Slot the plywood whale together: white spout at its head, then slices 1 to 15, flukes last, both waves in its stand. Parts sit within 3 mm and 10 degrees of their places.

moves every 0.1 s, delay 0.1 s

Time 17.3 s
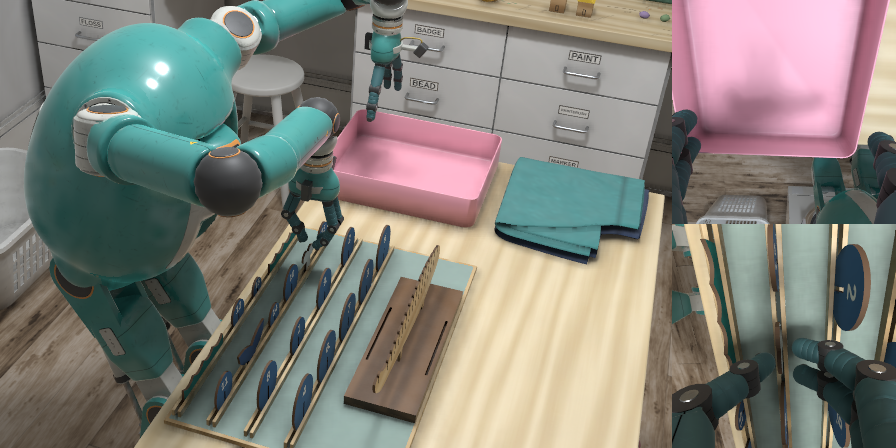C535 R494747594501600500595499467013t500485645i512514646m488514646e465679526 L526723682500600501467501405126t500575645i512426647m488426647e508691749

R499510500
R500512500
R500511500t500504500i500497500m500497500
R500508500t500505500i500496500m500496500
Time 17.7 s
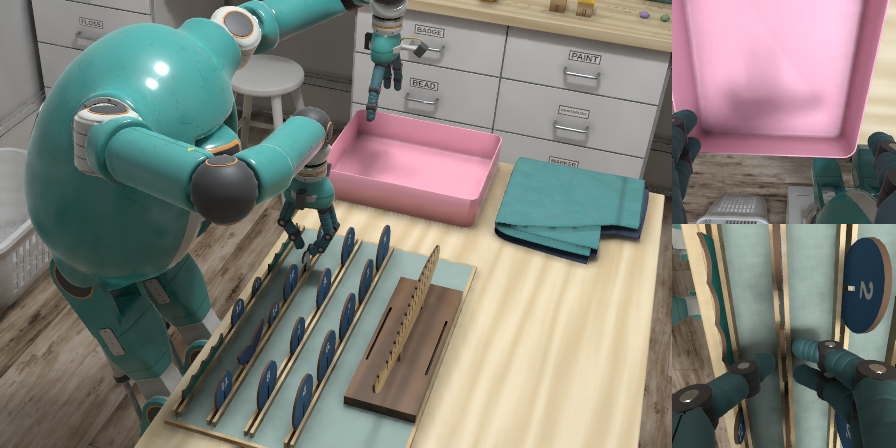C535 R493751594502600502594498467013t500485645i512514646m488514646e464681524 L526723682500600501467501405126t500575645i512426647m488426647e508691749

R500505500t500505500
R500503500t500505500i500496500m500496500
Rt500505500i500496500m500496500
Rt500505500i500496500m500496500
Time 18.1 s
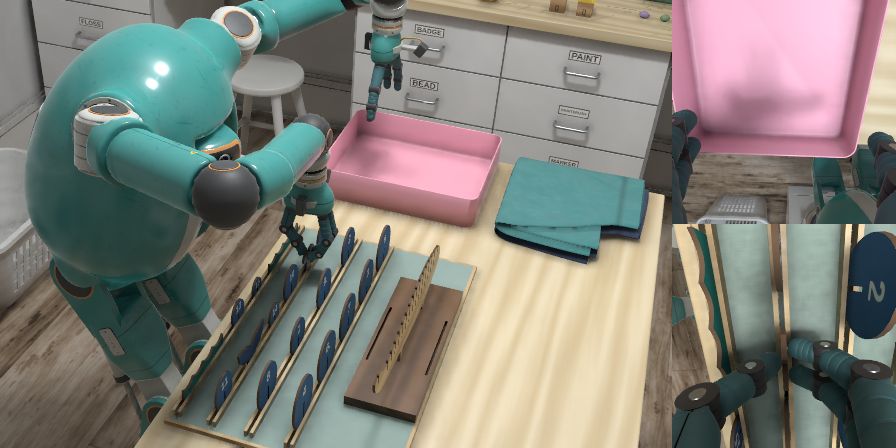C535 R493754594502600502595498467003t500490646i512511646m488511646e465683524 L526723682500600501467501405126t500575645i512426647m488426647e508691749

Rt500504498i500498499m500498499
R500498500t500512493i500491496m500491496
R500490500t500520488i500485492m500485492
R502479500500498500500t500521487i500483491m500483491e496485500
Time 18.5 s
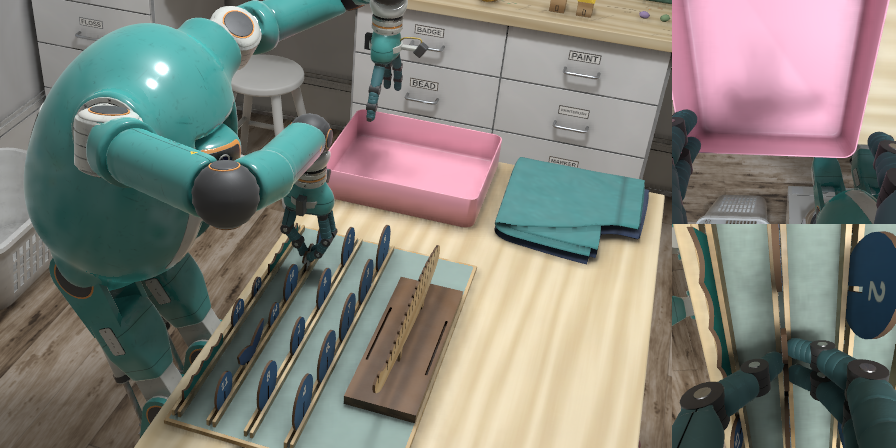C535 R493754594502600502595498467000t500492645i512509646m488509646e465683524 L526723682500600501467501405126t500575645i512426647m488426647e508691749

R512471498500490500500t500521488i500483492m500483492
R523467495500482500500
R531471494500476500500
R535476494500472499500
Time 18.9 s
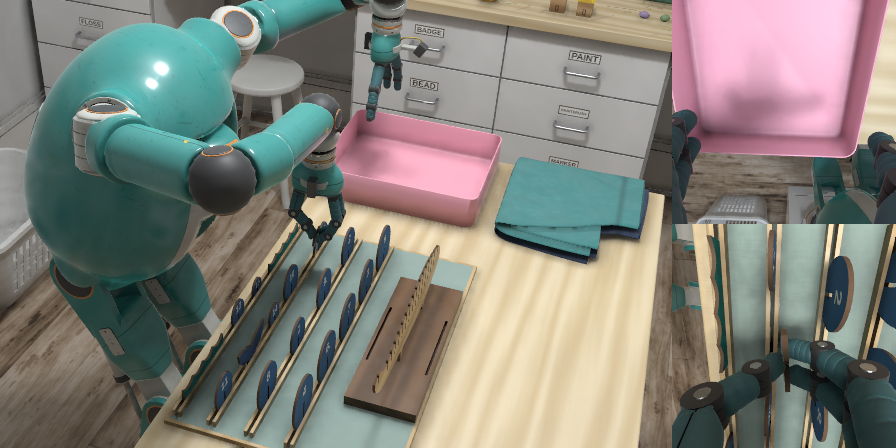C535 R498742593502600502598498481000t500494644i512509646m488509646e463677525 L526723682500600501467501405126t500575645i512426647m488426647e508691749

R536480493500471499500
R536482493500471499500
R536484493500470499500e511499512
R537485493500469499500e512498514
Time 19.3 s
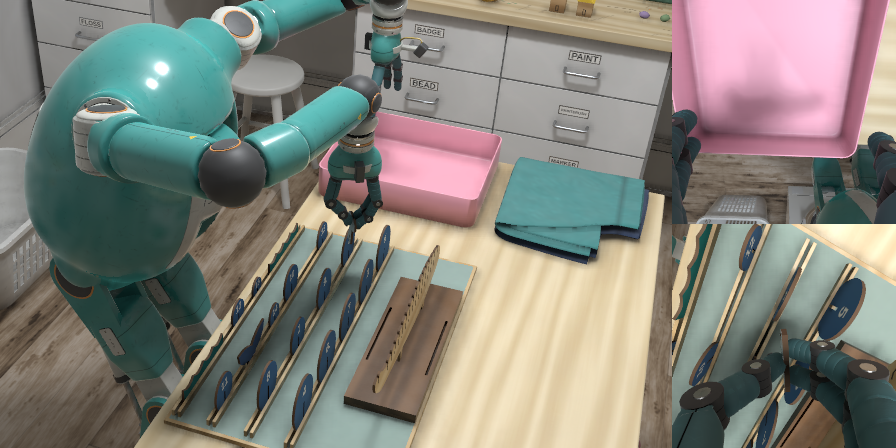C535 R514732589502600503597497524000t500494644i512509646m488509646e467677529 L526723682500600501467501405126t500575645i512426647m488426647e508691749

R537487493500469498500
R537489493501470498500
R538491493501469499500
R538493493500469499500
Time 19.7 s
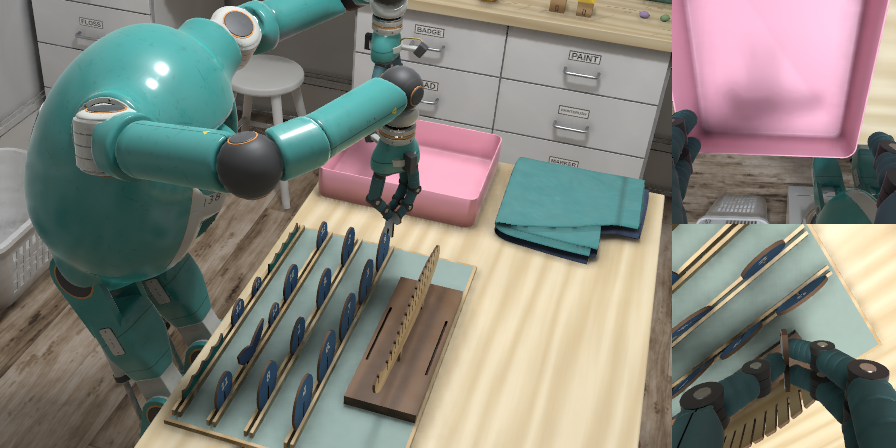C535 R530726586503600504576495564000t500494644i512509646m488509646e473677535 L526723682500600501467501405126t500575645i512426647m488426647e509691749

R536497493500471498500
R532501494501474498500
R523506496501481499500
R513509497500489499500
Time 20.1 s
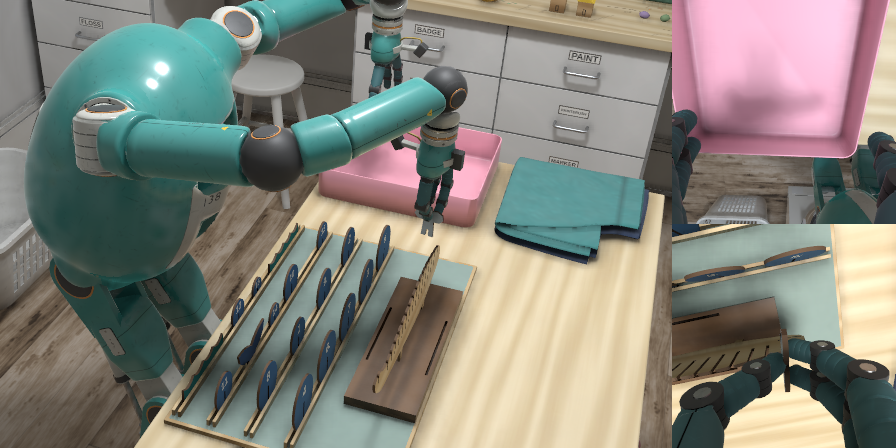C535 R546725583502600506542494591000t500494644i512509646m488509646e480680545 L526723682500600501467501405126t500575645i512426647m488426647e509691749

R505507498500495499500
R501503500
hold
hold
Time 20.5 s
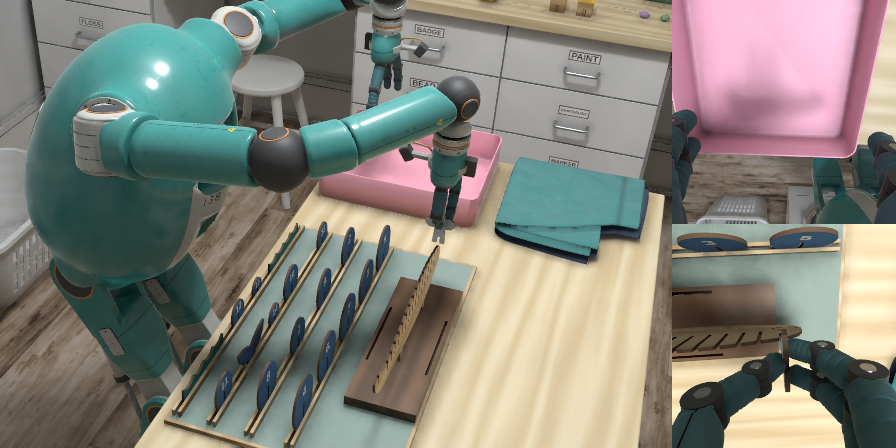C535 R549727582502600506532494594000t500494644i512509646m488509646e482682547 L526723682500600501467501405126t500575645i512426647m488426647e508691749

Rt500520489i500483492m500483492
hold
R499503499501500499500e498498496
R499506498502501499500
R499511498
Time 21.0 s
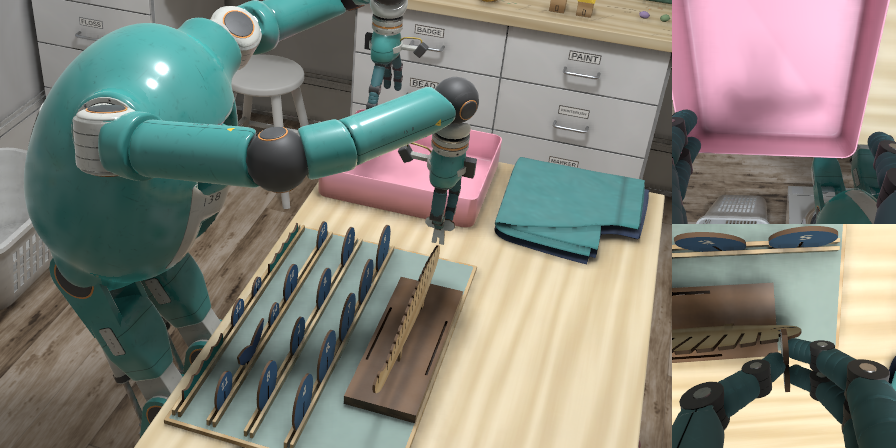C535 R549728582503600507532493594000t500494645i512509646m488509646e481681547 L526723682500600501467501405126t500575645i512426647m488426647e508691749

R499516499
R500517500
R500517500
R500515500
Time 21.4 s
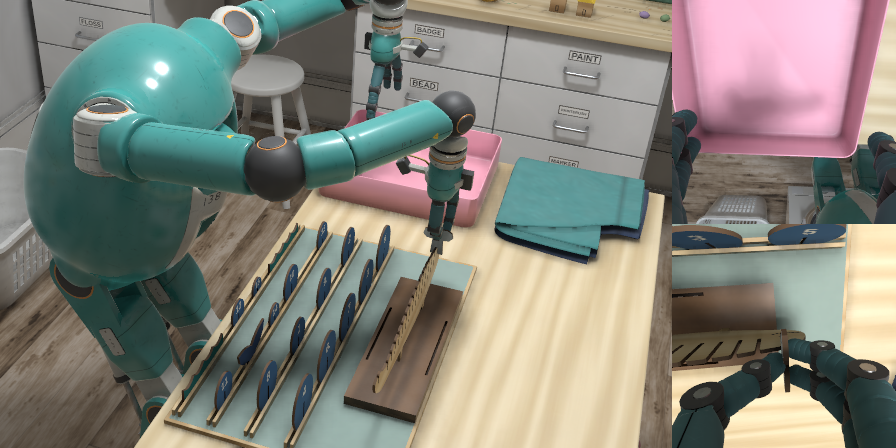C535 R549734582503600508533492594000t500494645i512509646m488509646e481684545 L526723682500600501467501405126t500575645i512426647m488426647e508691749

R500511500
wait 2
Rt500515492i500487494m500487494
R500503499t500505498i500495498m500495498
R500502499t500499500i500501500m500501500
R500501499t500498500i500502500m500502500
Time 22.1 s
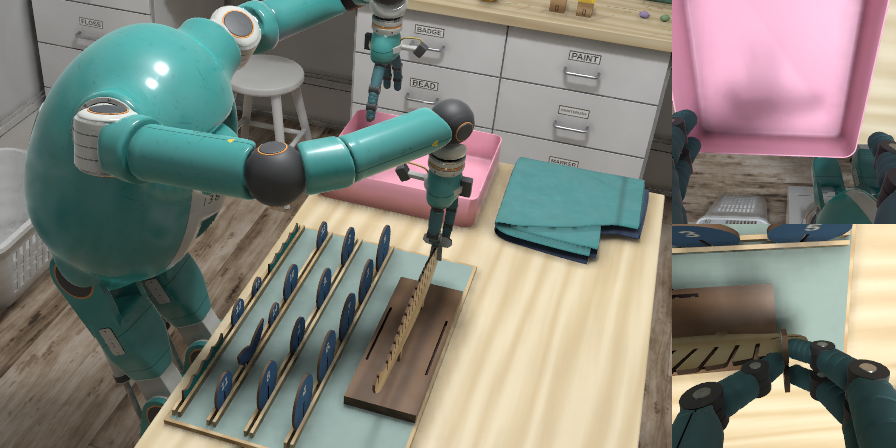C535 R549737582503600508533492594000t500493645i512509646m488509646e481686544 L526723682500600501467501405126t500575645i512426647m488426647e508691749

R500495500t500497500i500503500m500503500
R500488500t500496500i500503500m500503500
R500484500i500503500m500503500
R500486500t500496500i500501500m500501500
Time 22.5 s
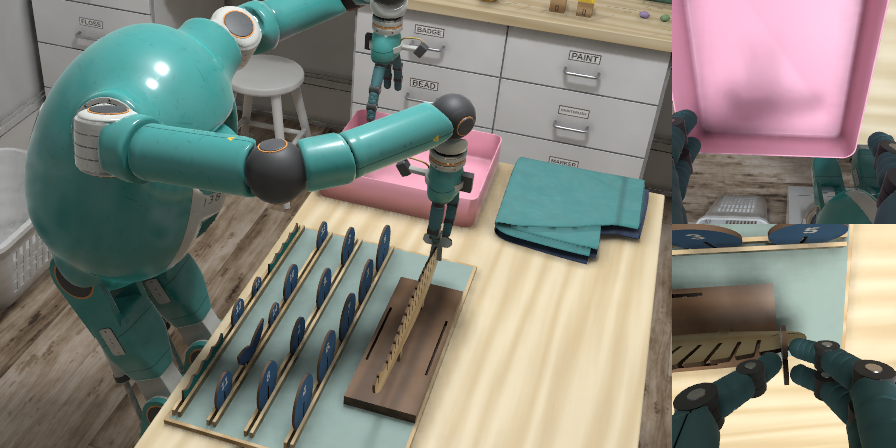C535 R549733582503600508533492594007t500489645i512513646m488513646e481685545 L526723682500600501467501405126t500575645i512426647m488426647e508691749

R500492500i500501500m500501500
Rt500497500
hold
hold
R495494497500503500500
